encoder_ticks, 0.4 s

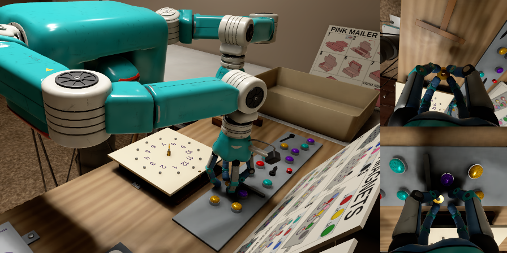R joints 88 24 -71 75 -95 90 27, 507 -30 18, -1 0 -100, -75 -66 1, 27, tips 0 -20 123, 20 0 123, 0 20 123, -20 0 123. L joints 86 53 -64 120 -85 95 146, 388 153 93, 1 1 -100, 48 88 1, 21, tips 0 17 123, 17 0 123, 0 -18 123, -17 0 123. Torso joints 310. Base. Camera 735 -515 419, -51 73 -46, 80 60 6
3053,2319,1239,2899,972,3072,2354,27,0,-20,123,20,0,123,0,20,123,-20,0,123,3028,2656,1323,3415,1085,3128,3709,21,0,17,123,17,0,123,0,-18,123,-17,0,123,310,0,0,2048

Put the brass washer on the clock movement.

3052,2320,1238,2901,972,3071,2354,15,0,-11,123,11,0,123,0,10,123,-11,0,123,3028,2656,1323,3415,1085,3128,3709,6,0,12,121,10,2,121,-1,-12,120,-10,2,120,310,0,0,2048
